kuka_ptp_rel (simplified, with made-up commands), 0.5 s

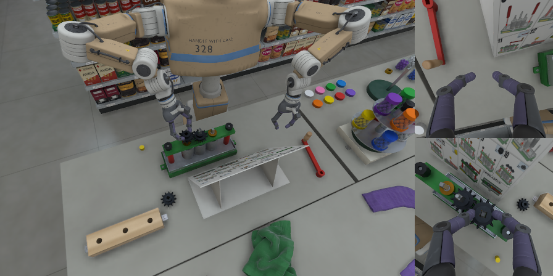R joints 113 46 -113 128 -53 -9 -145, 396 -192 220, 33 31 -89, 71 -71 2, 30, tips 0 -23 145, 0 23 147. L joints 110 34 -124 118 -60 -7 -102, 386 248 147, 19 -1 -98, -4 -100 0, 31, tips 0 24 146, 0 -23 146. Torso joints 594. Base. Camera 885 -230 944, -52 14 -84, 20 98 3

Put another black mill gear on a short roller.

R: PTP_REL {A1 -1.46, A2 -0.20, A3 -0.50, A4 -0.45, A5 0.55, A6 -1.26, A7 -0.56}
R: GRIP(15.4)
L: GRIP(31.4)
